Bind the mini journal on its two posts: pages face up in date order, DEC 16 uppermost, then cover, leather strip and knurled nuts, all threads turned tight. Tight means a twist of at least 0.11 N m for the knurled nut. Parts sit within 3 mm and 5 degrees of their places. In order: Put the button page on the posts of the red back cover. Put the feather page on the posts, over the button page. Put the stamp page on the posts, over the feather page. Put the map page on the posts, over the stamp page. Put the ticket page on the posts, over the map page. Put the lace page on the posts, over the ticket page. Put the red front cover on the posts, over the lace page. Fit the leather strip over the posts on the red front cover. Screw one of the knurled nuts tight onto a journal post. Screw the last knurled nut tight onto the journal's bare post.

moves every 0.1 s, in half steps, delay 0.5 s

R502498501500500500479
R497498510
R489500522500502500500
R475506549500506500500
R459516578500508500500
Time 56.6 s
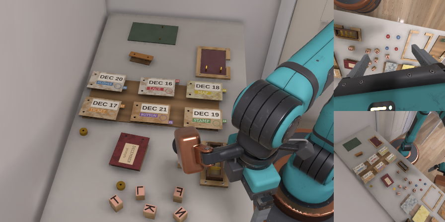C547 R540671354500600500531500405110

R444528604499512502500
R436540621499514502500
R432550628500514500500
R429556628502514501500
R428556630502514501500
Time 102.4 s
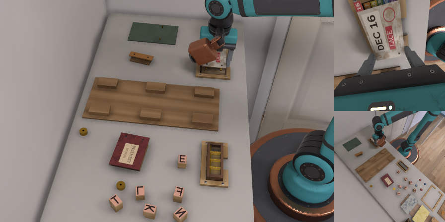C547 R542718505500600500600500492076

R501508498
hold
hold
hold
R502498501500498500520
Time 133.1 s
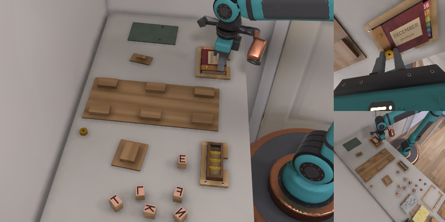C547 R548720504500600500532500595021

R503500500500372500500
R501498498500360500500
R501496498500360500500
R500498500500358500500
R502496501502360501500
R502498501502358501500
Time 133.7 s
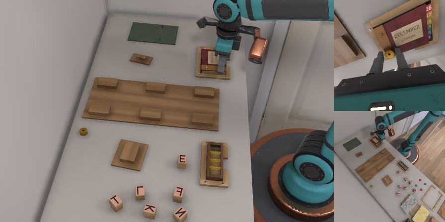C547 R548720504500600500516500599030

R503496500502360501500
R503498500500358500500
R503496500500360500500
R503498500502358501500
R503496500502360501500
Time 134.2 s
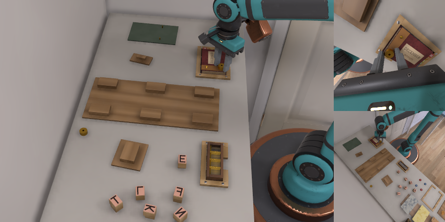C547 R548720504500600499425500566029

R503498500502360501500
R502496501500360500500
R500498500499358502500
R500498500499358502500
R503498500499360502500
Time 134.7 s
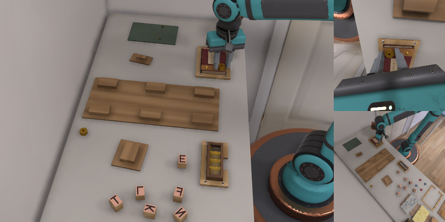C547 R548720504500600499404500470029

R503498500500360500500
R503498500500360500500
R501498498500358500500
R502498501499358502500
R502498501499358502500
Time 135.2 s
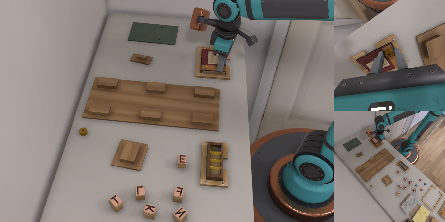C547 R548719504500600500475500403029

R502498501499360502500
R501498498500360500500
R501498498500360500500
R503498500500360500500
R502498501500360500500
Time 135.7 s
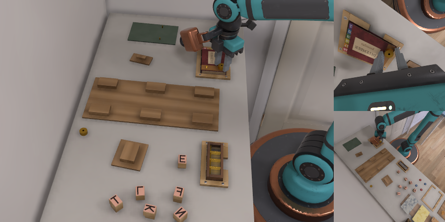C547 R548719504500600500570500428029

R502498501500380500500
R502498501500422500500
hold
R503498500501490498500
hold
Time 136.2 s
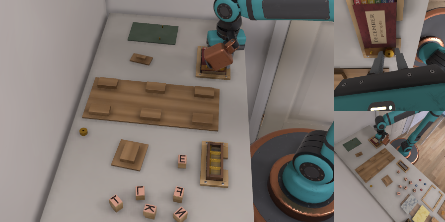C547 R548719504499600500598500521029

hold
R501498498500546500471
R501498498499592502500
R501500498499630502500
R502498501499640502500
